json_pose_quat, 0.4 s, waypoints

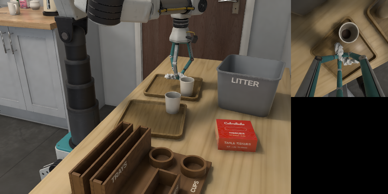R 508 -17 55, 1 0 -100, -91 -41 -1, 2, tips 0 -2 201, 9 6 200, -8 5 200. Base. Camera 778 -1090 497, -33 84 -44, 93 36 -1
{"arm": {"position": [0.508, -0.017, 0.055], "rotation": [0.002, -0.841, 0.542, -0.004], "gripper": 0.002, "thumb": [0.000, -0.002, 0.201], "index": [0.009, 0.006, 0.200], "middle": [-0.008, 0.005, 0.200]}, "base": [0.000, 0.000, 0.000]}

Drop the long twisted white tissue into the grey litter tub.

{"arm": {"position": [0.571, -0.030, 0.141], "rotation": [-0.002, -0.897, 0.439, -0.051], "gripper": 0.016, "thumb": [0.000, 0.015, 0.193], "index": [-0.011, -0.007, 0.191], "middle": [0.012, -0.007, 0.191]}, "base": [0.000, -0.001, 0.000]}
